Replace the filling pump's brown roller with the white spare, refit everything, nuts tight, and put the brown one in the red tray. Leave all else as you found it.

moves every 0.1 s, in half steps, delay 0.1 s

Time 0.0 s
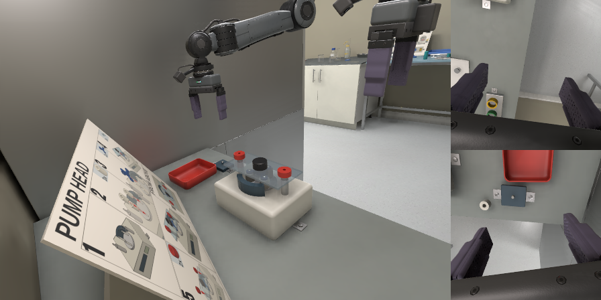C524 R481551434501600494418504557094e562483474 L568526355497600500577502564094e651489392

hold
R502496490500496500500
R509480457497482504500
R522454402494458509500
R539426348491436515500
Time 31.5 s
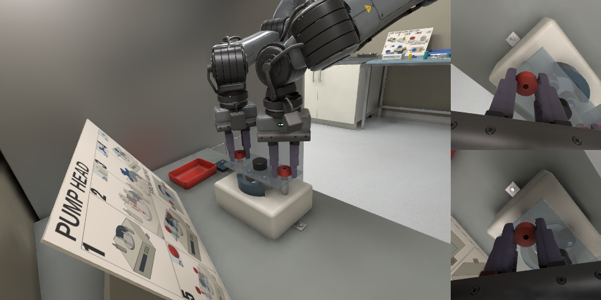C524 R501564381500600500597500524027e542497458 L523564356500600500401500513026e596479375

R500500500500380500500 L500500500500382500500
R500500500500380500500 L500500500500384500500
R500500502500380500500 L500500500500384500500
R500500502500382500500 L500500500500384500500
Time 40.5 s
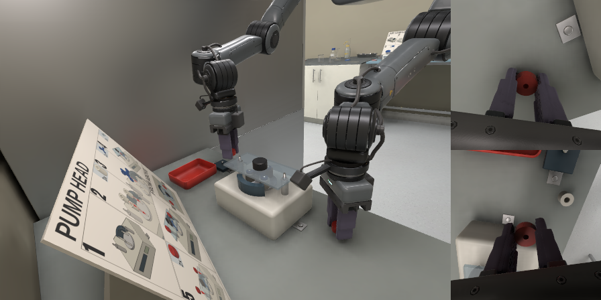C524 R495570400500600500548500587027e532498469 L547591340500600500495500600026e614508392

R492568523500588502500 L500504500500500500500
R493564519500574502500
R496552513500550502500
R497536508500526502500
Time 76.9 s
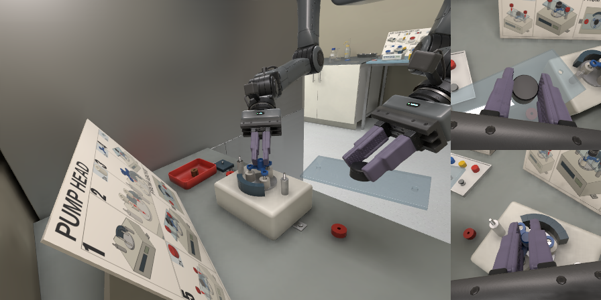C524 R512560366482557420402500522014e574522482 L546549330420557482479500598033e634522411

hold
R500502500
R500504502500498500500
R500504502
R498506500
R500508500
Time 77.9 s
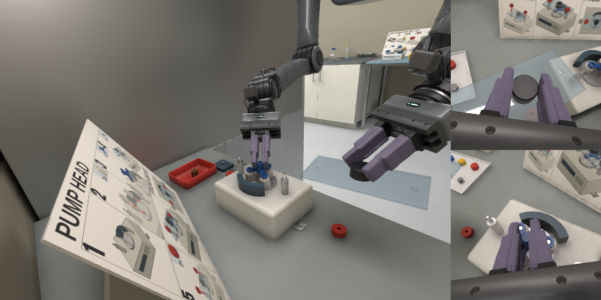C524 R512563366483557420402500521014e574522482 L545549330420557482479500598033e634522411

hold
hold
R502500500500500500510
hold
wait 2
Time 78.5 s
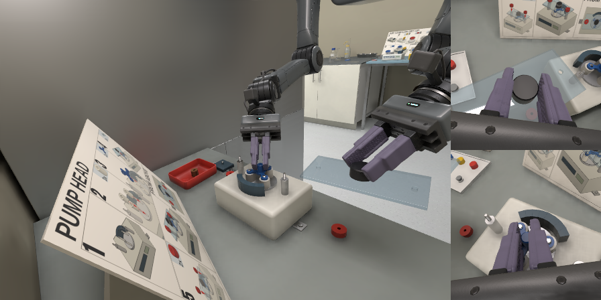C524 R512564366483557420402500521014e574522482 L545549330420557482479500598033e634522411

hold
R500500500
hold
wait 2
R500494500
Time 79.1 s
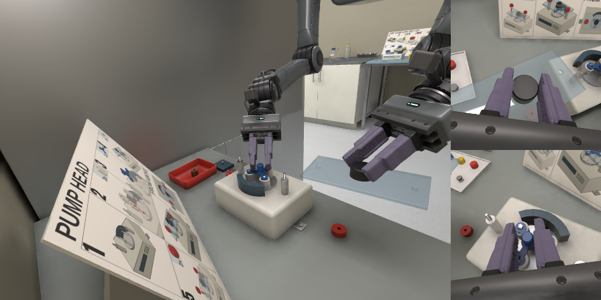C524 R512564366483557420402500521024e574522482 L546549330420557482479500598033e634522411

R500488500502500500518
R498478502
R497468506504500499500 L498500502
R491470519513500496500 L488500512
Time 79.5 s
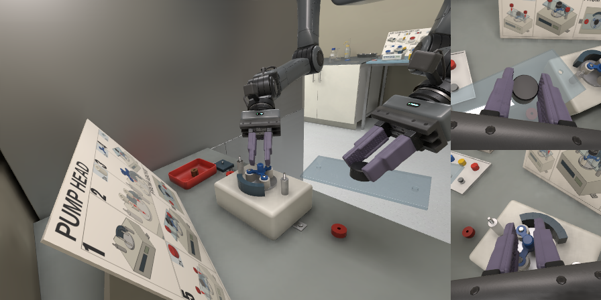C524 R511560366483558420402500521024e574522481 L546549330420557482479500598033e634522411

R482476536525500494500 L475502526500502500500e509502508
R471488552536502494500 L458504546500506500500e515504507
R467500561542502491500 L443506561500508500500e515506509
R467516565546500489500e475488478 L431506574500510502500e508504512
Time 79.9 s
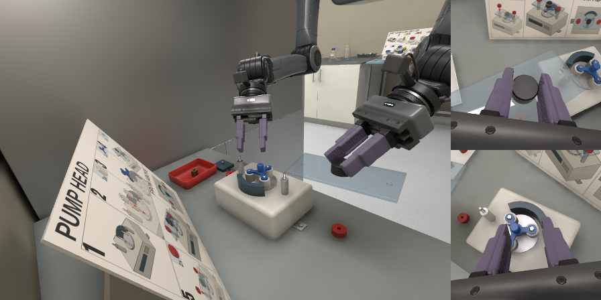C524 R508556373485571431402500522042e572521481 L540550335420557484481500598033e635523413

R466528567546500489500e475486478 L428508577500510500500e505502509
R468546570546502489500e468488485 L428508577500510500500e502500502
R466558571548502490500e457488491 L430508578500510500500e496498501
R468568570548500490500e448484493 L431508576500510502500e490496496
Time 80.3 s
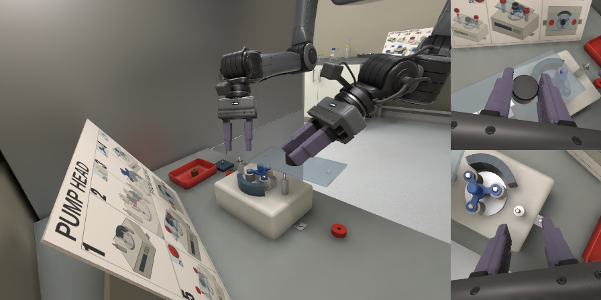C524 R500564390492593464403500523042e566519477 L523552354419557491489500599033e636523414

R471572564544500489500e446482493 L434508568500508502500e489496490
R475570555536502492500e451480490 L453514551500506500500e489496490
R481562543529502495500e459480489 L472518532500504500500
R489546529519500497500 L488516514
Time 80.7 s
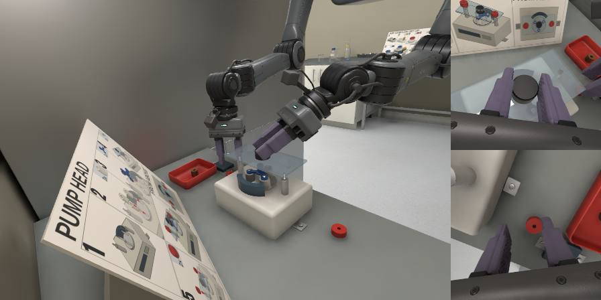C524 R494579403499600493403500524042e555515475 L511555367418557495494500600033e634522413

R493526515509500497500 L497510506
R497512506 L500504500
R500504502502500500500
hold
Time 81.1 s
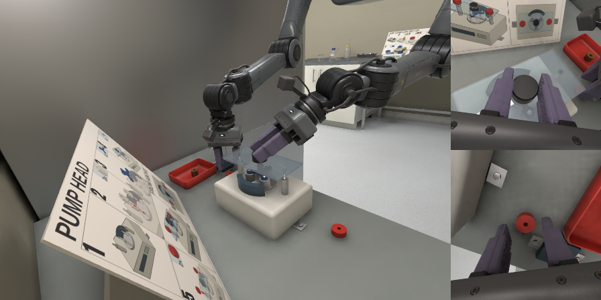C524 R493585407501600500403501524042e551513473 L510557369418557496495500600033e633522413

hold
hold
L502502500500502500500
L502504500
L500508500
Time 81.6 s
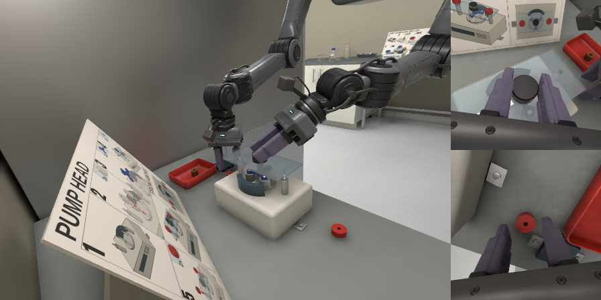C524 R493584407500600500403500524042e551513473 L510557369418557496495500600033e633522413

L500508500
L500508500
L500510500
L500510500
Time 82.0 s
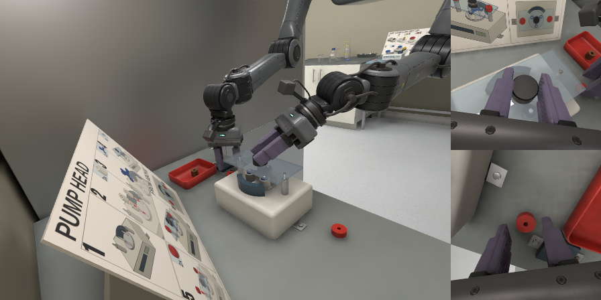C524 R493584406500600500403500524042e551513473 L510559369418557496496500600033e633522412

L500510500
L500510500
L500508500
hold
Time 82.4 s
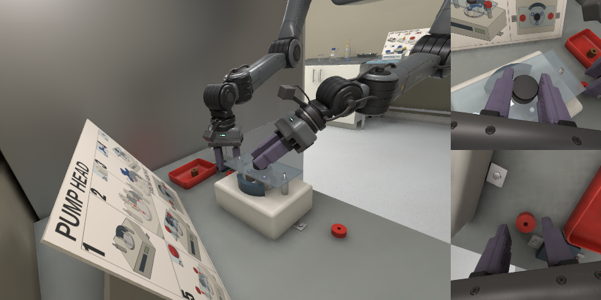C524 R493584406500600500403500524042e551513473 L510561369418557496496500600033e633522412

hold
R500508500 L500502500500500500513
R500518500
R500526500
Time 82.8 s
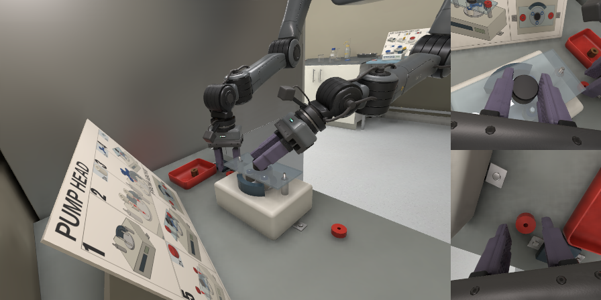C524 R493586406500600500403500523042e551513473 L510562369418557496496501600033e633522412

R500532500500500500477
R502526502
R502516502
R500508500
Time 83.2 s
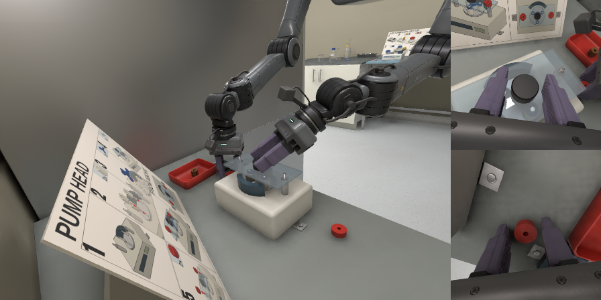C524 R493591407500600500403500524038e550511472 L510562369418557496496500600046e633522412

hold
hold
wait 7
R502496502 L500492500
R500488502500496500500 L502484500500500498496
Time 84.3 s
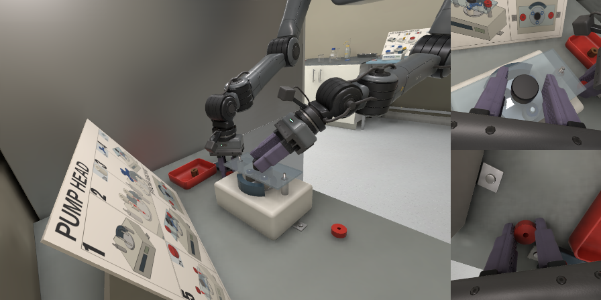C524 R493592407500600500403500523027e550511472 L510562369418557496496500600046e633522412

R498478500500478500500 L502474498
R496472497500456500500 L507466493501500494500
R493470495498430500500 L521470481501500482500
R491470494498408500500 L538480468501500470500
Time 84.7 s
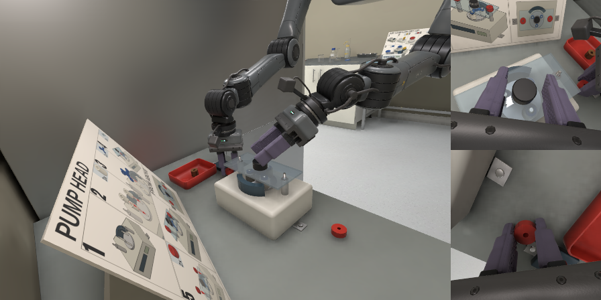C524 R493589407500600500401500512027e550512473 L510558368419558496496500600046e633522413

R491470494500398500500 L552496454501498458500
R491472494500396500500 L564510446503498448500
R490472496500396498500 L570520443503498444500e464482476
R490472496500396498500 L572526443503498444500e468482472
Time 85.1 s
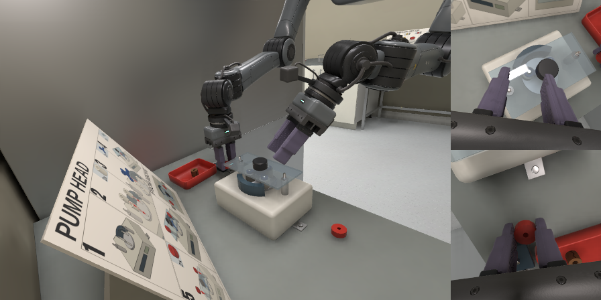C524 R491581406499600500422499437027e546511475 L522555359440580496495501600042e629520408

R490472496500396500500 L569536451505498448500e479484456
R493472495500396500500e463472490 L563546452504498452500e489486443
R493472493500396498500 L554566458503498458500e493486446
R491470494500396498500 L544580467502500466500e493484456
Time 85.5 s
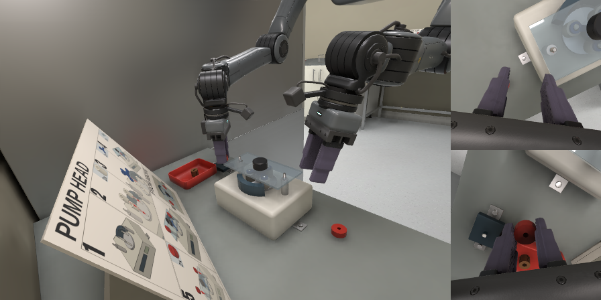C524 R489576405499600500481500402027e539506473 L535561349470596498493500600042e624517399

R490472498500396498500 L537582474501500472500e490482464
R492472497500396500500 L532576477502498478500e485482469
R491472494500396500500 L521554483500498486500e485486479
R491472494502396500500 L512530492499500492500
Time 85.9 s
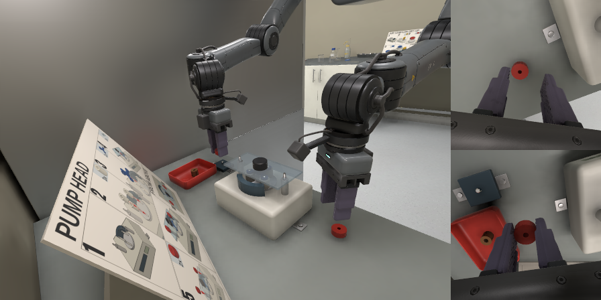C524 R487569404500600499566500425027e531498471 L545580341497600500493499600042e621513391

R490472496502396498500 L502512498
R490472496500396498500
R493472495500400500500
R495474495500406500500 L500502500
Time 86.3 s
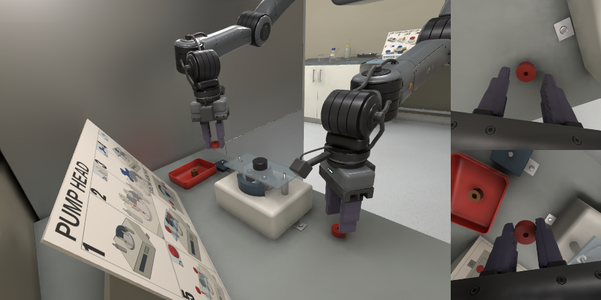C524 R485563403500600500600500495027e524489468 L546584340500600500493500600042e620511389

R494480497500428500500
R494488499500454500500
R498494500500478500500
hold
